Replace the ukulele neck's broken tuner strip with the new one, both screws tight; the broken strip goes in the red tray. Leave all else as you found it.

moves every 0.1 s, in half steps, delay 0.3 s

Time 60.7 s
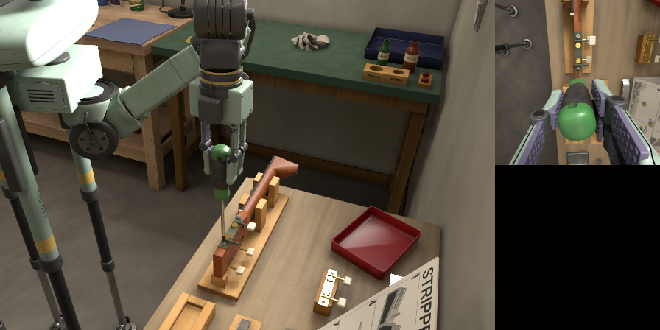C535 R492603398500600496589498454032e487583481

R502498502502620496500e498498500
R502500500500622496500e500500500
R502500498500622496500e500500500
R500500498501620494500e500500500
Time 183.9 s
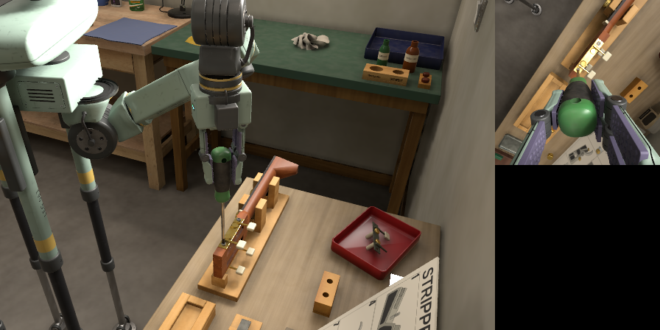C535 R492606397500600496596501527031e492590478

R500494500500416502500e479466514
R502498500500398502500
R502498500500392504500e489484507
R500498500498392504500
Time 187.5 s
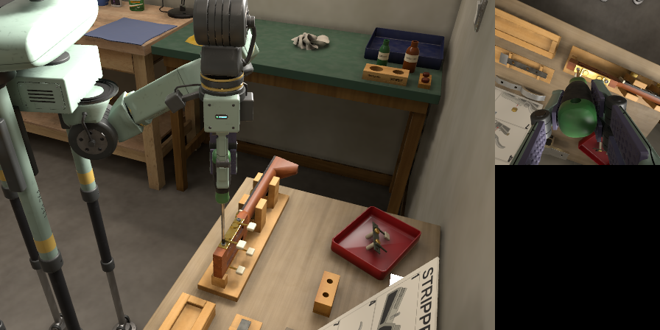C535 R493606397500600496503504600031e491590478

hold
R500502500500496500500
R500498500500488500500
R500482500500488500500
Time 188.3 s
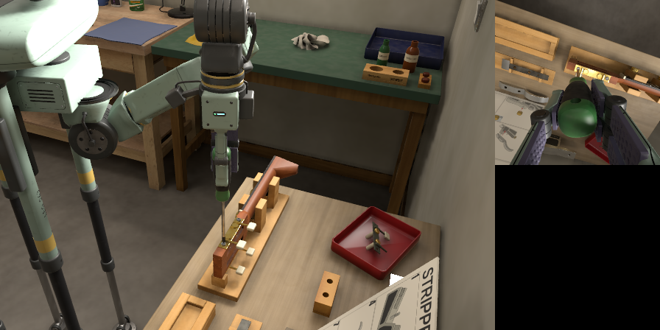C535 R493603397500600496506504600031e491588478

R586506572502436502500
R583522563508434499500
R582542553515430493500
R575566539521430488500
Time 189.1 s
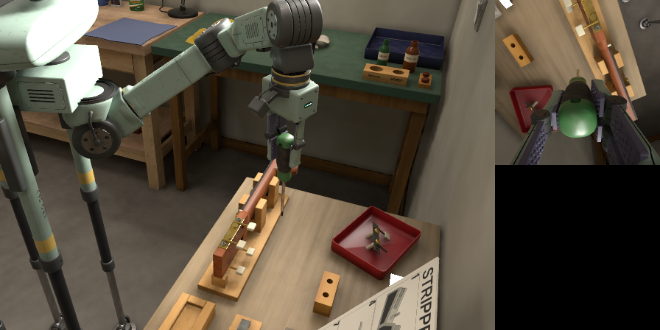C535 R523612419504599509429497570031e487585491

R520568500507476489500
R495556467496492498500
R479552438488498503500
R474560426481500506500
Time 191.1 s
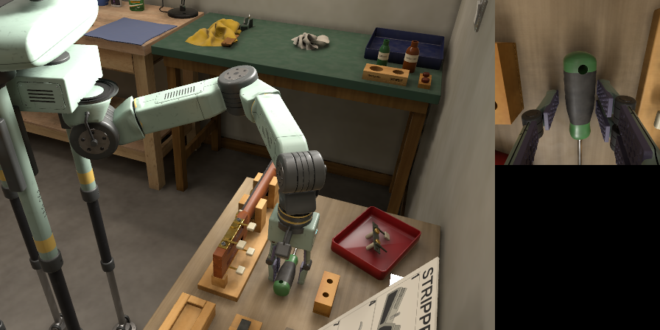C535 R525667398500600500406500534044e499610485

R500396500
R500402500
R500440500
R500480500
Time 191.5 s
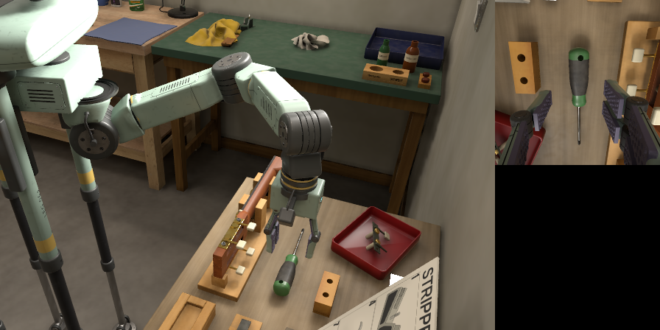C535 R525646399500600500406500534064e497601483

hold
hold
hold
hold
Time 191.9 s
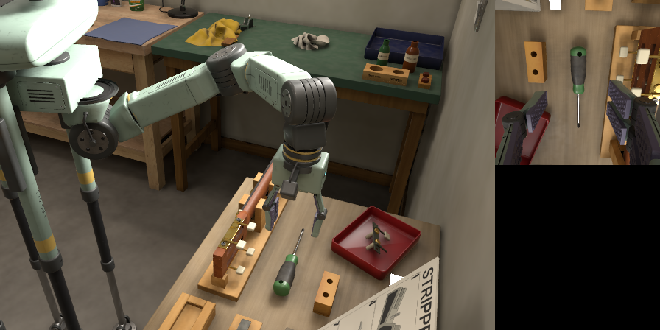C535 R525635398500600500406500534070e494595481

hold
hold
hold
hold
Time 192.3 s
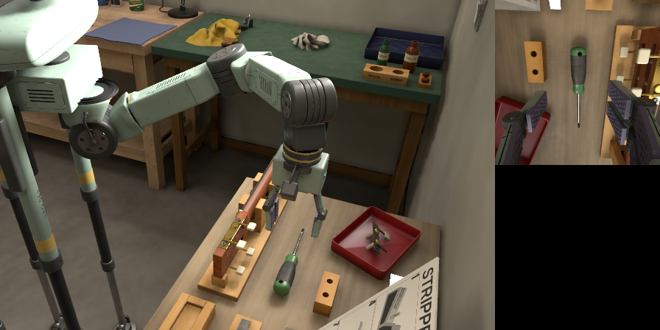C535 R525635398500600500406500534070e494595481

hold
hold
hold
hold
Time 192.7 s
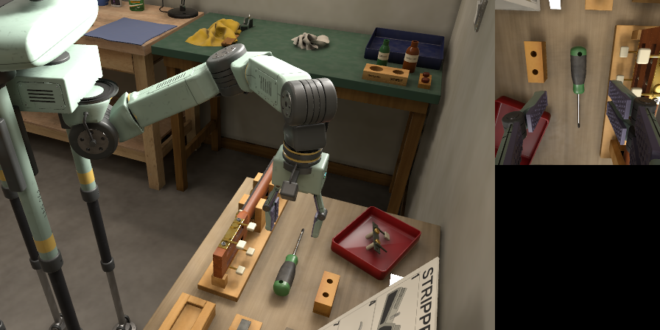C535 R525635398500600500406500534070e494595481

done
